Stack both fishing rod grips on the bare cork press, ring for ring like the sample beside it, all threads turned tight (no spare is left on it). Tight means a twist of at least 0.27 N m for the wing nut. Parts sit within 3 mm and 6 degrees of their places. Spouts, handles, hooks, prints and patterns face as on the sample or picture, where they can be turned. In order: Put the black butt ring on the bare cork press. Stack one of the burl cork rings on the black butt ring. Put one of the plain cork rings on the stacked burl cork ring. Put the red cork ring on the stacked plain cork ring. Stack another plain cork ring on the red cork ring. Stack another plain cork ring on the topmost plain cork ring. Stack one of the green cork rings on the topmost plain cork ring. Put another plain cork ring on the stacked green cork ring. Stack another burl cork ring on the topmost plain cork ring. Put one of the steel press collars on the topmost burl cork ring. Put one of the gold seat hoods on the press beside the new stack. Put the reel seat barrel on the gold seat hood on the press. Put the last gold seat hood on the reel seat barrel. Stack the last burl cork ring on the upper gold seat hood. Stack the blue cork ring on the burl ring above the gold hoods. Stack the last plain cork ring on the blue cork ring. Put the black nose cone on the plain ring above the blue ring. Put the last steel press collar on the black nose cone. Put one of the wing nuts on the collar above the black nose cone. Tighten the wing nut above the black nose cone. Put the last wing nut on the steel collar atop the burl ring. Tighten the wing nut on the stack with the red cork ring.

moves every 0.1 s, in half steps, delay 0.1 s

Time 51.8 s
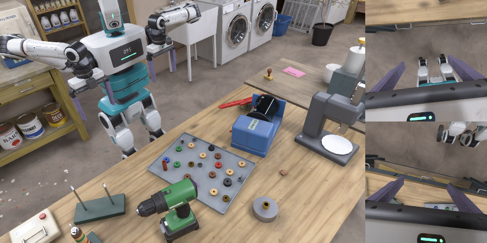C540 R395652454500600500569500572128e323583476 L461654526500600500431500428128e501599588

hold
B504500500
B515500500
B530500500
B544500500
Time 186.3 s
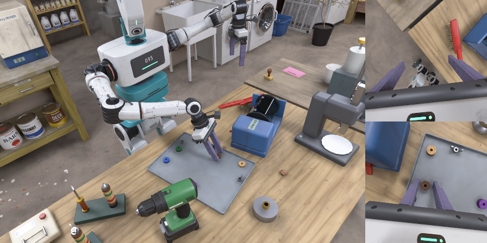C540 R521706429538591481455500411040e422634429 L557654554500600500522500402128e537618620

R500500500500500500483
hold
hold
hold
hold
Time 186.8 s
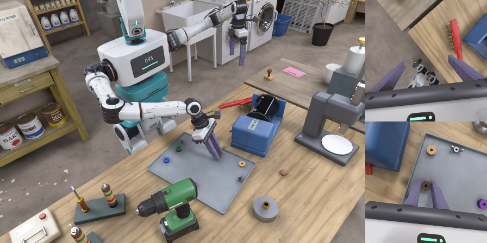C540 R521706429538591481455500411028e422634429 L557654554500600500522500402128e537618620

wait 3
R500472500
R492446496500502500500e495464497
R463440485501508502500e473462488
R434448471503516503500e445468478
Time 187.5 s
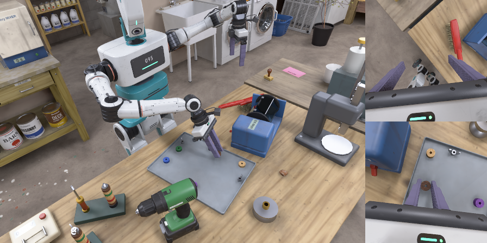C540 R520698428538591480454500411028e419628427 L557654554500600500522500402128e537618619

R415458464503520503500
R408468463504520505500
R405470461503522503500
R405472459503522503500
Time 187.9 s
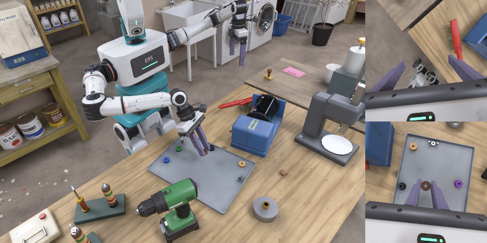C540 R501689420533592477441501419028e403624422 L557654554500600500522500402128e537618620

R405472459503522503500
R405472459501524504500
R405470461501524504500
R405472461501522504500
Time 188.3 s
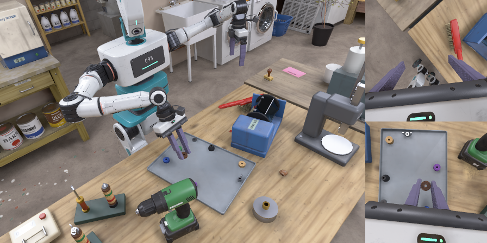C540 R480683411527592473428501431028e385622420 L557654554500600500522500402128e537618620

R405472459501522504500e423490508
R405472459501522502500
R405470461501522502500
R405472461499522503500
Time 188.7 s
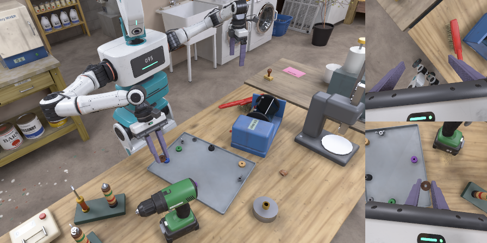C540 R459676402521593470417501444028e368621422 L557654554500600500522500402128e537618620

R405472461499522503500
R405472461499524503500
R405470461499524503500
R405470459498522501500
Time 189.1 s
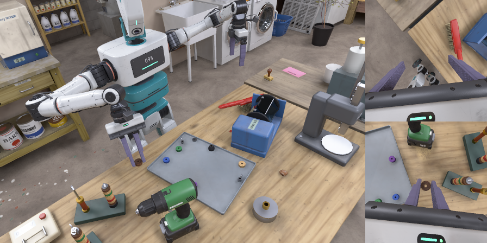C540 R441671394516593466410500457028e357623426 L557654554500600500522500402128e537618620

R403472460498522501500
R404470462498522501500
R405472461496522501500
R405474461496524501500
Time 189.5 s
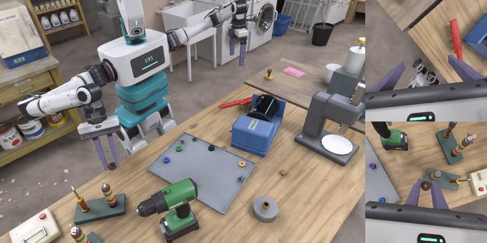C540 R417663384509592463403500475028e343627433 L557654554500600500522500402128e537618620

R404480462496524499500
R405488461496522499500
R420500467496518499500
R442506477498514501500
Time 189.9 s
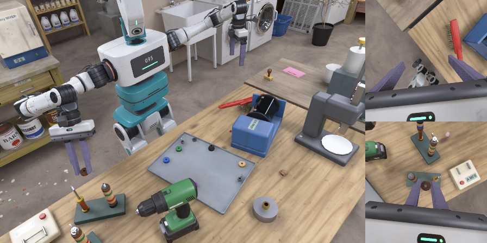C540 R396660375504591459400500492028e335631438 L557654554500600500522500402128e537618620

R471506488498508501500
R492502496
hold
hold
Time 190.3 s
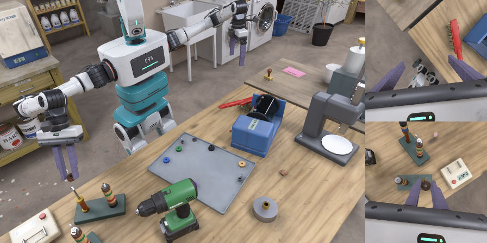C540 R391660373502591458400500497028e334632440 L557654554500600500522500402128e537618620

R500504487
R501506477
R502508472
R500508475
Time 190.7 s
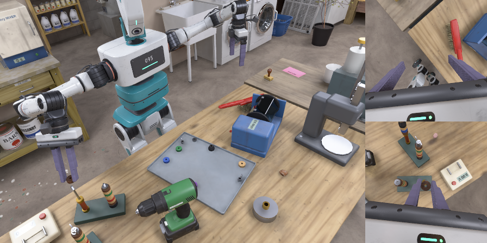C540 R391661369502591458400500496028e335631438 L557654554500600500522500402128e537618619

R499506485
R503506495
R502510499
R500512500
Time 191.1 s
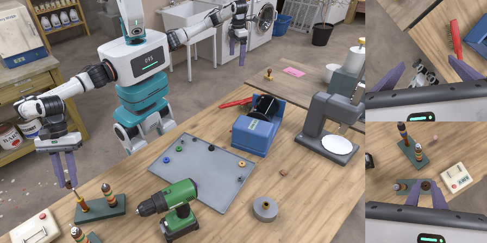C540 R391663367502591458400500497028e336631438 L557654554500600500522500402128e537618619

R500508500
hold
hold
R500520500
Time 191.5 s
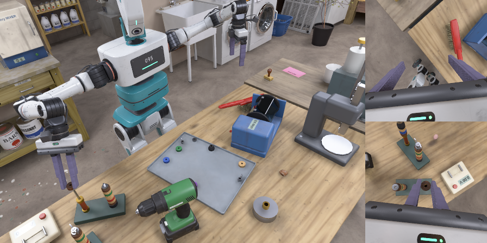C540 R391664367501591458400500497028e335631438 L557654554500600500522500402128e537618619

R500542500
R500558500
R500570500
R500566500
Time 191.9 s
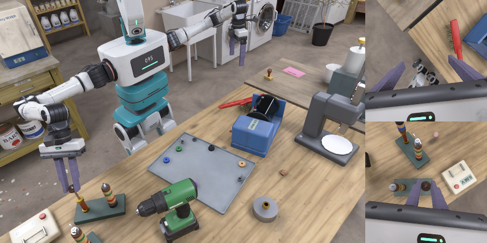C540 R391672367501590457400500497027e334632440 L557654555500600500522500402128e537618620

R500546500500500500514
R500524500500500500500
hold
hold
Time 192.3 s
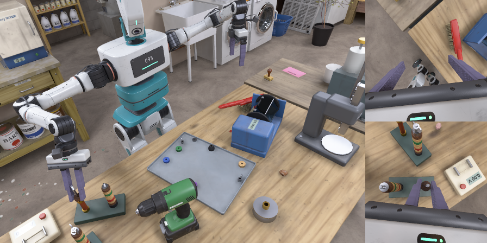C540 R391683366501590457400499497027e332633441 L557654554500600500522500402128e537618620

hold
hold
hold
hold
R500472506
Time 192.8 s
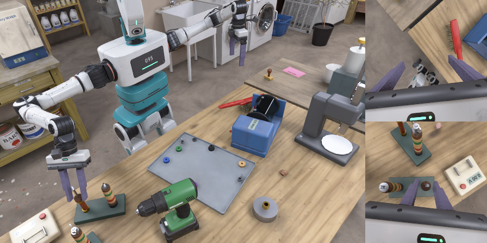C540 R391682366501591458400500497041e332633441 L557654554500600500522500402128e537618619

R502440512
R504416518
R510408524
R535428537
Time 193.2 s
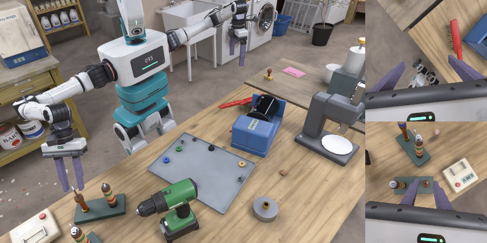C540 R392666370502590457400500496041e334632440 L557654554500600500522500402128e537618619

R563460551502502499500
R576496559
R581524562501502502500
R583538561501504502500
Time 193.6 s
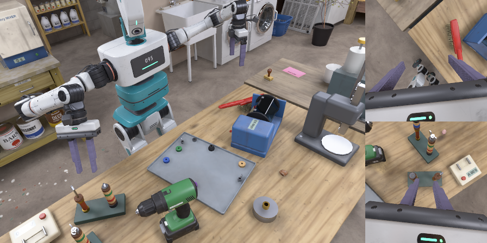C540 R407663383501590457400500498041e341629434 L557654554500600500522500402128e537618619

R583542561
R581542562502502499500e548486472
R580542560501502497500
R580540560
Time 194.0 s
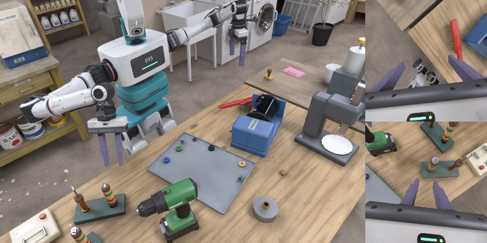C540 R425672397500590457400500500041e352627427 L557654554500600500522500402128e537618619

R581544562502502499500
R583542561
R582540560500502500500
R580540560e597496481
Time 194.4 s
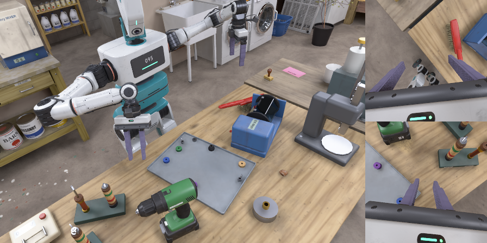C540 R443681411499590457400499502041e371626421 L557654554500600500522500402128e537618619

R580542560502502499500
R580542558501502497500
R572548554501502497500
R547554535
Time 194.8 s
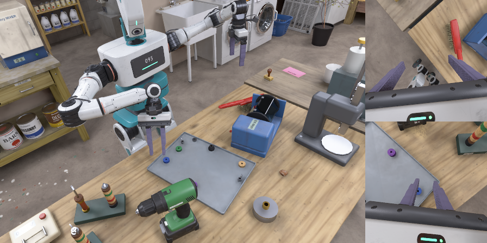C540 R460691424498591458400500504041e393628420 L557654554500600500522500402128e537618619

R519554515
R503534503
R500512500
R500502500500500500500
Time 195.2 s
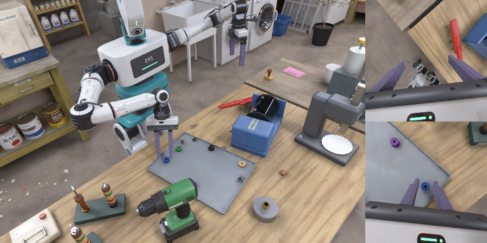C540 R463699426498591458400500504041e397632420 L557654554500600500521500402128e537618619

hold
R500500500
R500512500
R498526501
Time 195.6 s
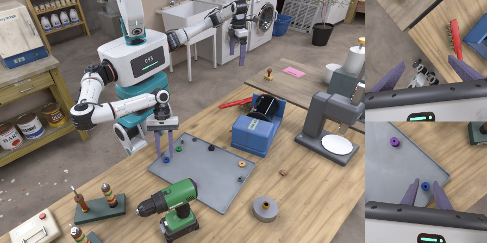C540 R463699426498591458400500504041e397632420 L557654554500600500522500402128e537618619

R498532501
R498528501
R500516500
hold
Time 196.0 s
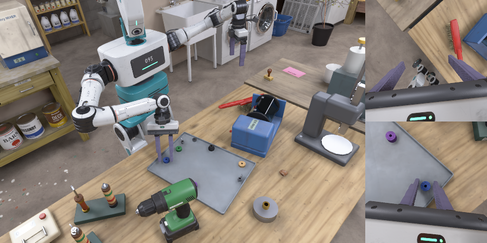C540 R462706426498591458400500504041e397635420 L557654554500600500522500402128e537618619

hold
R500500500500500500483
hold
hold
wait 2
